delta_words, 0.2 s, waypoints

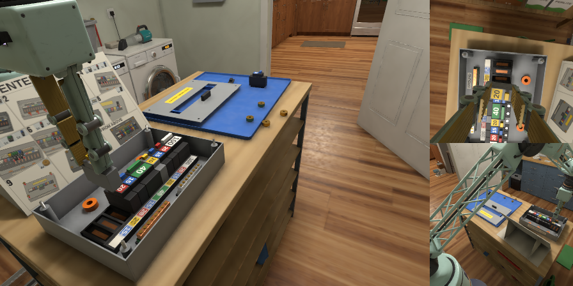R -247 247 366, 0 100 2, -86 -1 51, 43. Base. Camera 1312, -5 55 83, 100 9 0

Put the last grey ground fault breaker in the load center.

R left 4 down 35 near 7 tipnear 1 ccw 3 close 10 B500500500
